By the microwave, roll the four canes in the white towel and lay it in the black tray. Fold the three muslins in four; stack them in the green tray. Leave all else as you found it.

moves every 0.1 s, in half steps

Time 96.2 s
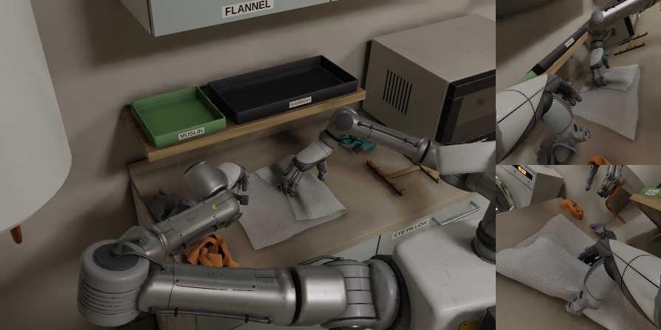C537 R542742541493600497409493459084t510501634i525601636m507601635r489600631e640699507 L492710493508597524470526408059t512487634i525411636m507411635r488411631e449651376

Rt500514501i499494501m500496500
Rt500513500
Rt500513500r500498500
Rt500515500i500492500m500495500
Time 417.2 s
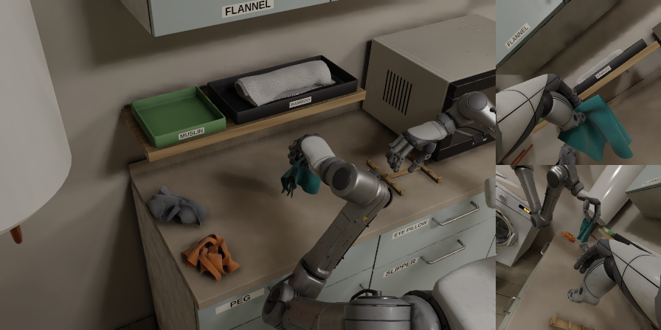C537 R609717533464593489411463473044t514521635i525581635m507581636r488582632e699702481 L533688505471577557534564431000t517457634i525440635m506441636r488446632e523741430

L448458506491500495500t501485495
L448460506491498495500t501485495
L451462508491500495500t501485495
L452464506493500496500t501485494e472462521
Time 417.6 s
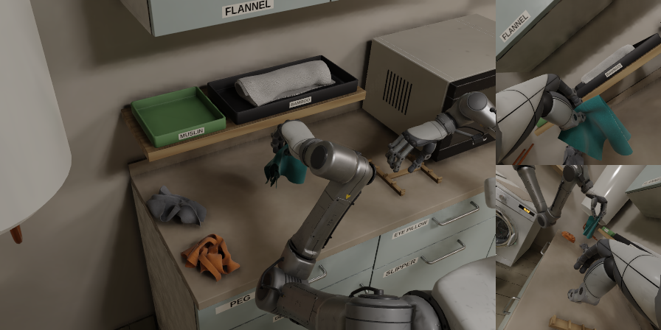C537 R609717533464593489411463473044t514521635i525581635m507581636r488582632e699702481 L522680507474582552536558427000t517457634i525440635m506441636r488446632e519733436

L452464506494500498500t501485494r500501499
L451462508494500498500t501485494
L449460509495498496500t501485494
L446458510495498496500t501485494
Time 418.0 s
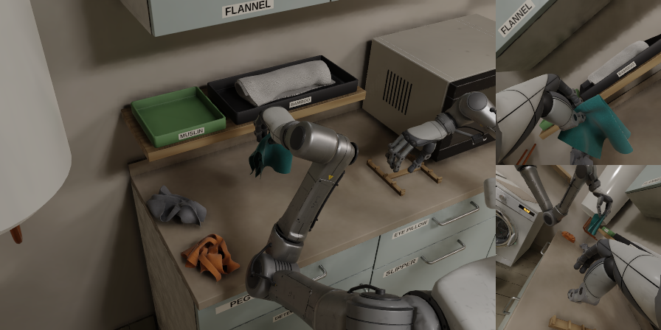C537 R609717533464593489411463473044t514521635i525581635m507581636r488582632e699702481 L513674509476584548538554425000t517457634i525440635m506441636r488446631e513725440

L443456509496500499500t501485494
L441454508496500499500t501485494m500506497
L440454510496500499500t501485494
L440454510495500496500t501485495i498510497
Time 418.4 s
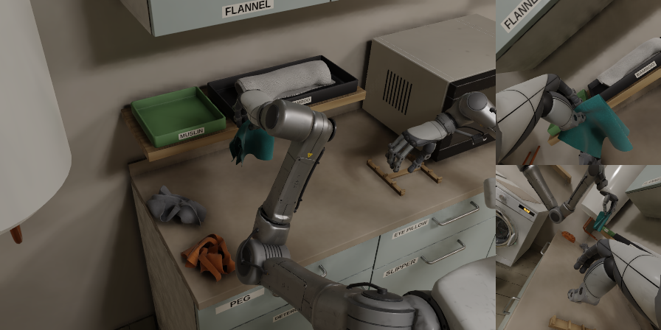C537 R609717533464593489411463473044t514521635i525581635m507581636r488582632e699702481 L500664512477587544538550422000t517457634i525440635m506441635r488446631e508715443

L440454510t501485495
L444456511496500499500t501485494
L444456511496498499500t501485494m500507497r500501500
L446458510496498499500t501484494i499510496
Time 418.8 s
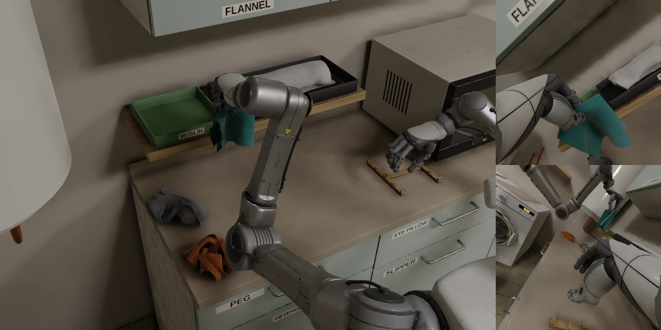C537 R609717533464593489411463473044t514521635i525581635m507581636r488582632e699702481 L488655514479589541540546421000t517457634i524441636m507442635r488447631e502704445

L451462508496500499500t501484494
L456464507t501484494
L460468506498500499500t501484494
L465472505t501484494
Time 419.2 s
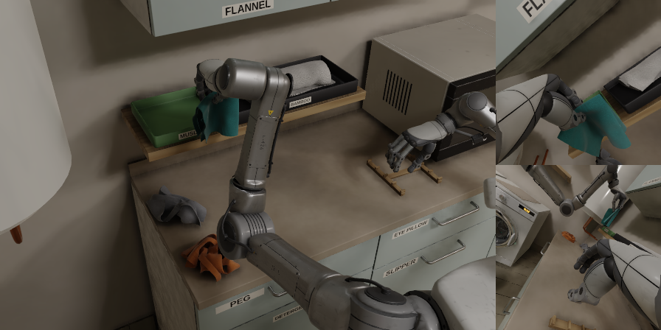C537 R609717533464593489411463473044t514521635i525581635m507581636r488582632e699702481 L479649516480590539540544419000t517457634i525441635m507442635r488447631e498695445

L471476505499500497500t501484494
L478480503t501484494
L485486500t501484494
L492492498t501484494
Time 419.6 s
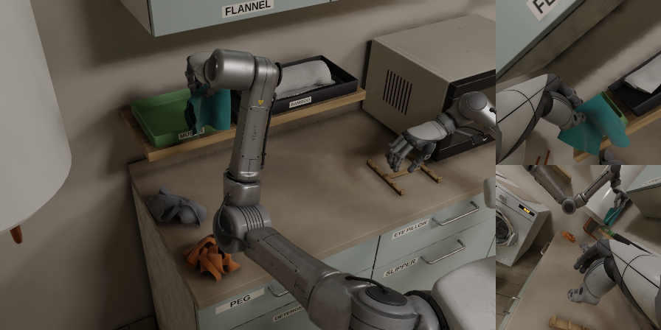C537 R609717533464593489411463473044t514521635i525581635m507581636r488582632e699702481 L474646517481591538540542419000t517457634i525441635m507442635r488447631e497691446

Lt501484494
L501498498t501484494
Lt501484494
Lt501484494
Lt501484494
Lt501484494
Lt501484494
L503498497t501484494
